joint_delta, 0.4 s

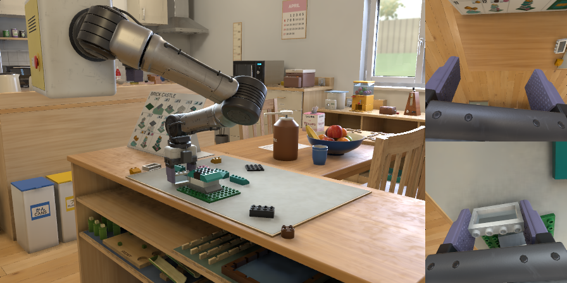R joints 64 24 -110 116 -126 75 8, 316 -50 36, 0 0 -100, 100 6 0, 63. L joints -28 86 36 113 90 -98 21, 372 525 334, 0 0 -100, 0 -100 0, 94. Torso joints 579. Base. Camera -235 -1213 413, 49 85 -20, 87 -50 -1

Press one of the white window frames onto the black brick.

R531541556566548555659487 L500500501500500499500500 B500500500
